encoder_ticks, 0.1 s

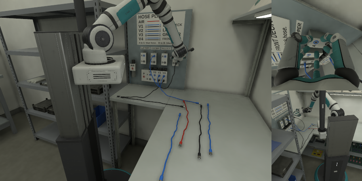R joints -32 49 95 -60 -50 -114, 591 536 327, 22 93 -29, -60 -11 -79, 45, tips 0 -31 147, 29 -9 146, 18 25 147, -18 24 147, -29 -10 146. Torso joints 895. Base. Camera 224 -713 530, 1 93 -37, 100 -2 -2
1681,2604,3130,1362,1473,752,45,0,-31,147,29,-9,146,18,25,147,-18,24,147,-29,-10,146,895,0,0,2048

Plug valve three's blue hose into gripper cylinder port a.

1681,2603,3130,1361,1474,752,46,0,-31,147,29,-9,146,18,25,147,-18,24,147,-30,-9,146,895,0,0,2048
